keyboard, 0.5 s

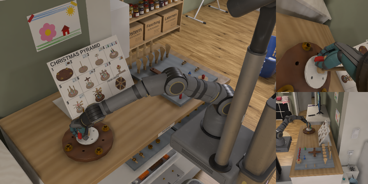R -239 897 808, 6 99 13, -90 0 44, 15, tips 14 25 105, 21 53 105, 5 52 106. Base. Camera 971, 1 63 78, 100 -1 0

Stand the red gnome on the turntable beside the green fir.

> a1 f7 x15
